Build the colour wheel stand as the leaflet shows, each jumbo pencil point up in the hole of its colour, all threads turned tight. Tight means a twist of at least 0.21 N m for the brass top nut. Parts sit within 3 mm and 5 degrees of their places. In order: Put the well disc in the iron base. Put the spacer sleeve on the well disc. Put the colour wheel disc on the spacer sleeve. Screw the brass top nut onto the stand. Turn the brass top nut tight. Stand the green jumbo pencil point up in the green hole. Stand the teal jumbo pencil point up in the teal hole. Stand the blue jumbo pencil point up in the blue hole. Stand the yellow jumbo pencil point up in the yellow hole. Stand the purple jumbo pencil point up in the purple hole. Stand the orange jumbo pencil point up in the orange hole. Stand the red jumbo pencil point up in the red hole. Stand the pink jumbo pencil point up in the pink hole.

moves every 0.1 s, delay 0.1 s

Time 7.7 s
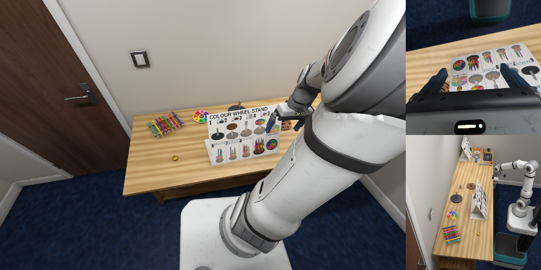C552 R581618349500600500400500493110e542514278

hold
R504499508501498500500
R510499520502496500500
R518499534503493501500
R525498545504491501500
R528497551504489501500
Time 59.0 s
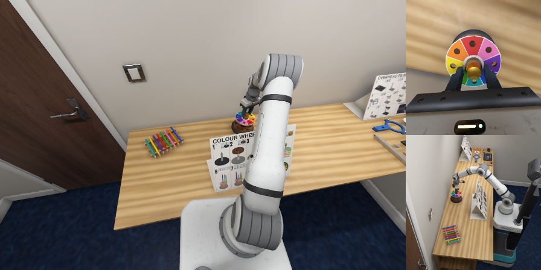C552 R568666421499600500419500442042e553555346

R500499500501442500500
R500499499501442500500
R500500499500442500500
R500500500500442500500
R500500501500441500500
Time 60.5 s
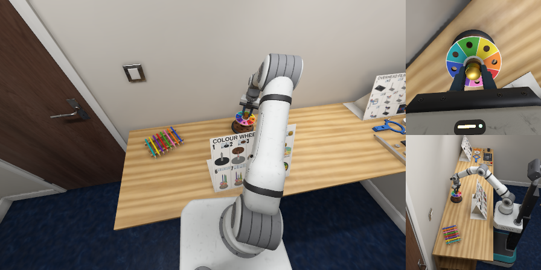C552 R568666421499600500591500458030e553555346

R500500499500552500500
R500500500500558500500
R500500500500558500500
R499500500500558500500
R499500500499558500500
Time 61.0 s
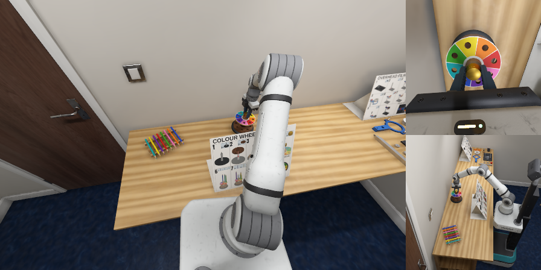C552 R568666421499600501510501401029e553555346

R499500500499558500500
R499500501499559500500
R499500501499559500500
R499500501499558500500
R500500501499558500500
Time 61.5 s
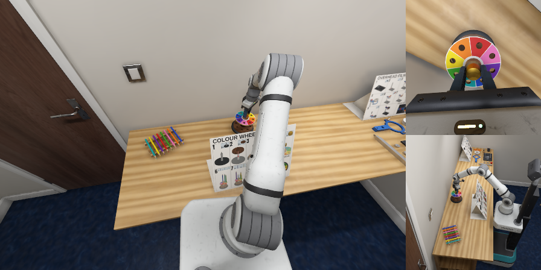C552 R568666421500600501419500442029e553555346

R500500501499559500500
R500500501499559500500
R500500502500558500500
R500500502500558500500
R501500502500559500500
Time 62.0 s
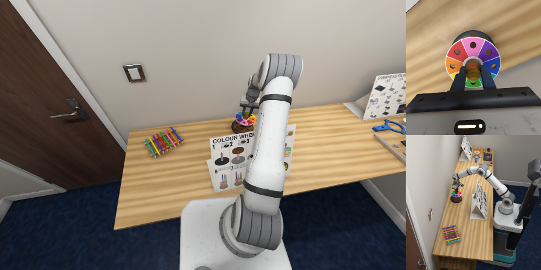C552 R568666421500600500405500532029e553555346

R501500501500559500500
R501500501500558500500
R501500501500558500500
R501500501500558500500
R502500501500559500500
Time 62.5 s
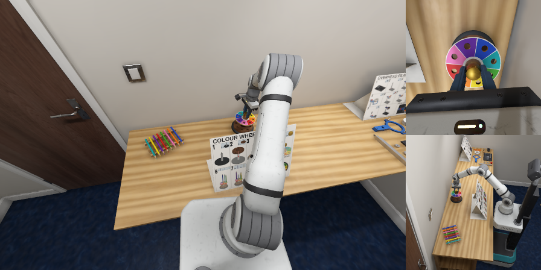C552 R568666421500600500491500600029e553555346

R502500501500559500500
R502500500499559500500
R501500500499558500500
R501500500499558500500
R501500500499558500500
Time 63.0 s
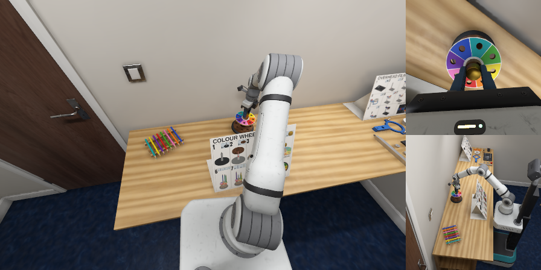C552 R568666421500600501582500557029e553555346

R501500499499559500500
R501500499499546500500
R501500499499524500500
hold
hold
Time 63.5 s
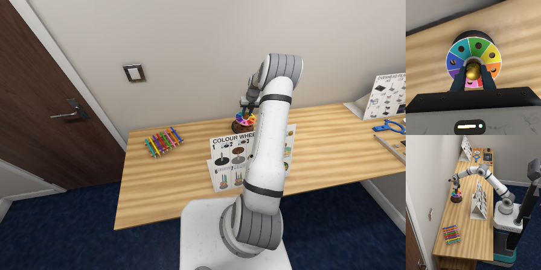C552 R568666421500600501600500497029e553555346

hold
R500500499499499500513
hold
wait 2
R500500500500500500500
hold
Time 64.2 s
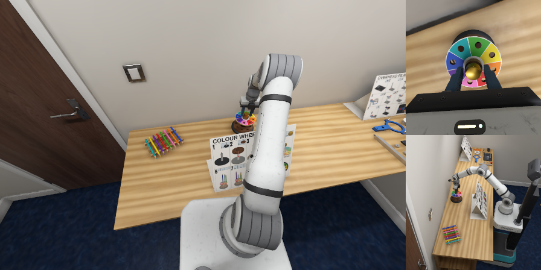C552 R568666421500600500600500497042e553555346

R500499500500487501500
R500499500500465501500
R500500500500448500500
R500500499500442500500
R500500500501441500500
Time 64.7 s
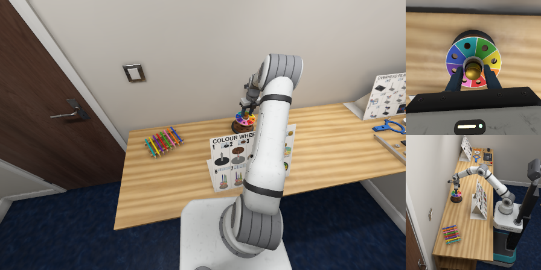C552 R568666421500600500587500549042e553555346

R500500500501442500500
R500499500500442500500
R500499500500441500500
R500500500500441500500
R500500499500441501500
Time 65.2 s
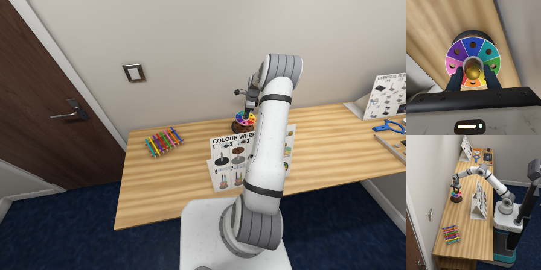C552 R568666421500600500501500600042e553555346

R500500500500441501500
R500500500500442500500
R500500500500442500500
R500499499501441500500
R500499499501441500500
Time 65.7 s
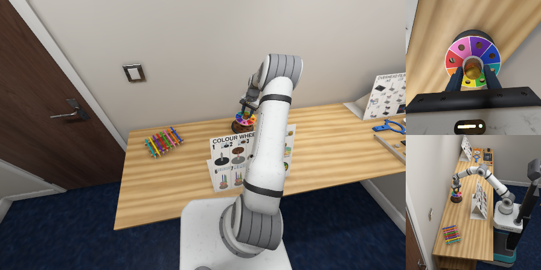C552 R568666421499600500419500559042e553555346

R500500500500441500500
R500500501500442500500
R500500500500442500500
R500499499500441500500
R500499499500441500500
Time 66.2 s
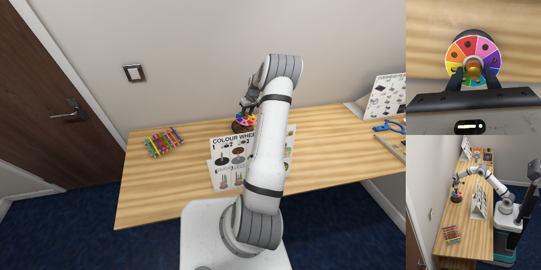C552 R568666421499600500409500459042e553555346

R500500500500441500500
R500500500501442500500
R500500500501442501500
R500500500500441500500
R500500500500441500500
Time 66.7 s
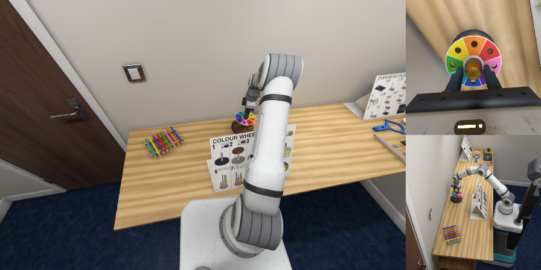C552 R568666421499600500502500400042e553555346

R500500500500441500500
R500499499501454500478
R500500499500477500500
R500500500500494500500
hold
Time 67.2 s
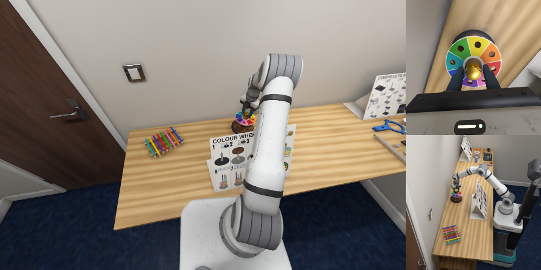C552 R568666421500600500569500427031e553555346

hold
hold
R500499500500513500500
R500500500500535500500
R500500500500552500500
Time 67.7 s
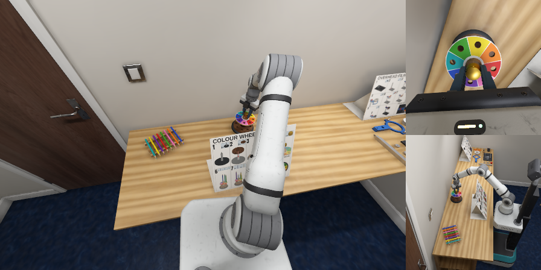C552 R568666421500600500559500419029e553555346

R500500500500558500500
R500500500500558500500
R500500500500558500500
R500500500500559500500
R500500500499559500500
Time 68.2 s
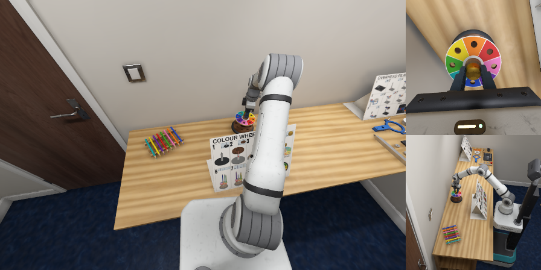C552 R568666421499600500471500404029e553555346

R500500501499558500500
R500500501499558500500
R500500501499559500500
R500500501499559500500
R500500501499559500500
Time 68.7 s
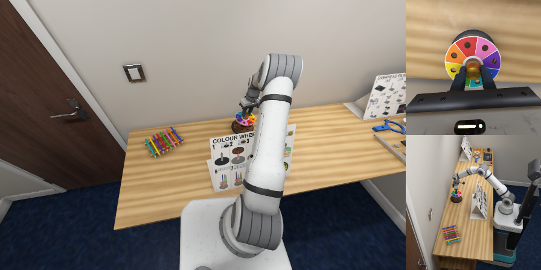C552 R568666421500600500402500478029e553555346

R500500501499558500500
R500500501500558500500
R500500501500559500500
R501500501500559500500
R501500501500558500500
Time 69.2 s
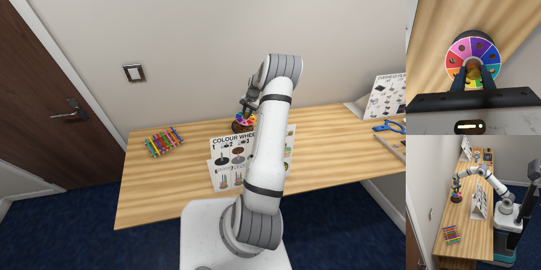C552 R568667421499600500441499581029e553555346

R501500501499558500500
R501500500499559500500
R501500500499559500500
R501500500499559500500
R501500500499559500500
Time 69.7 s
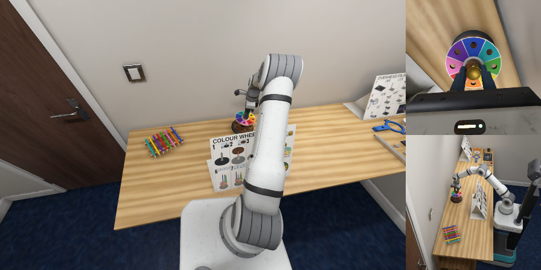C552 R568667421499600501532500595029e553555346

R501500500499558500500
R501500500499558500500
R501500500499559500500
R500500500499546500500
R500500500499523500500
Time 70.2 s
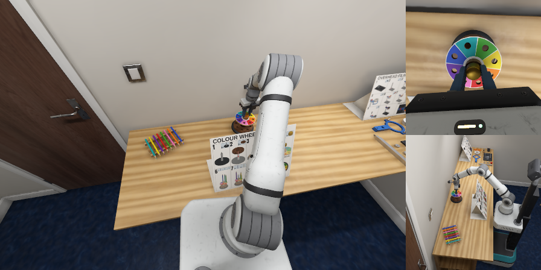C552 R568667421500600501598500519029e553555346

R500500500499507500500
hold
hold
hold
R500500500499500500513
hold
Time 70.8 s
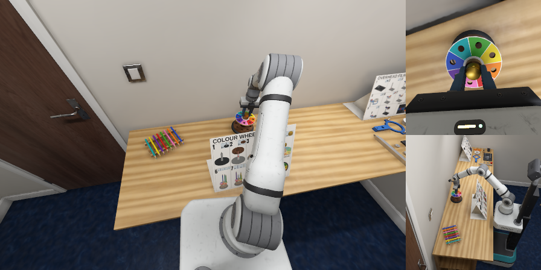C552 R568667421500600500600500498029e553555346

hold
hold
hold
hold
R500500500500487501500
R500499500500465501500
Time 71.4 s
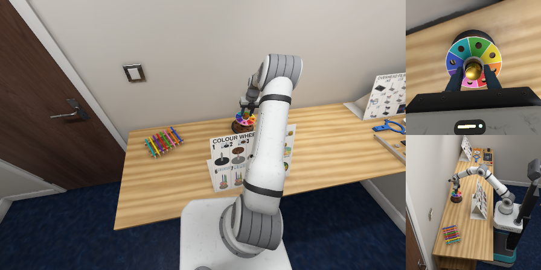C552 R568667421500600500600500500042e553555346

R501499500501448500500
R500500499501442500500
R500500499500441500500
R500500500500441500500
R500500500500441500500
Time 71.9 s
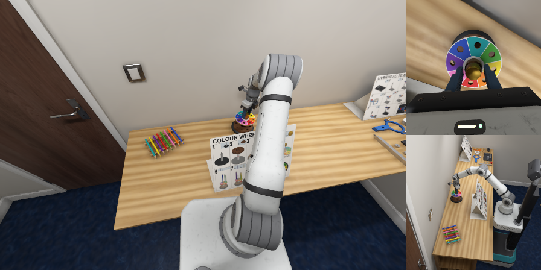C552 R568667421500600500567500574042e553555346

R500500500500442500500
R500499500500442501500
R500499500500441501500
R500500499501441500500
R500500499501441500500
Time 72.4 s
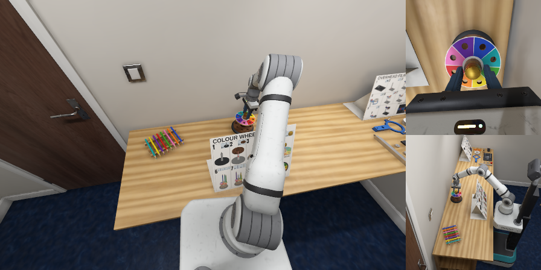C552 R568667421499600500469500595042e553555346

R500500500500441500500
R500499501500442500500
R500500500500442500500
R500499499500441500500
R500500500500441500500
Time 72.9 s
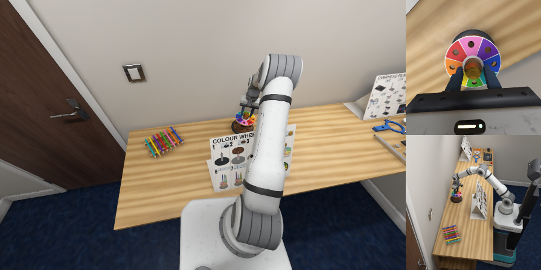C552 R568667421500600500400500509042e553555346

R500500500500441500500
R500500500500442500500
R500499499500442500500
R500500500501441501500
R500500500501441501500
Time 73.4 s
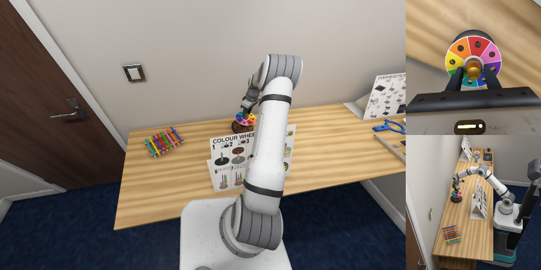C552 R568667421500600500443500418042e553555346

R500500500500441500500
R500499500500442500500
R500500500501442500500
R501500499501441500500
R500500499500454500478
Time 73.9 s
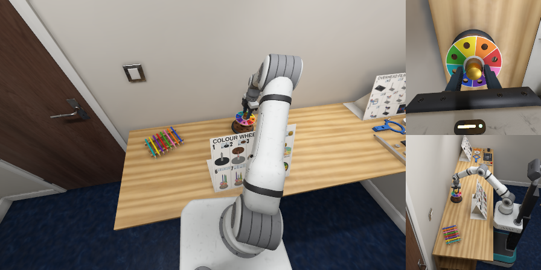C552 R568667421499600500534500406042e553555346

R500499500500476500500
hold
hold
hold
hold
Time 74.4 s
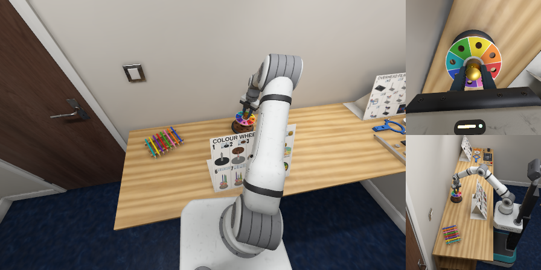C552 R568667421499600500570500429029e553555346

R500500500500513500500
R500500500500536500500
R500500500500552500500
R500500500500558500500
R500500500500559500500
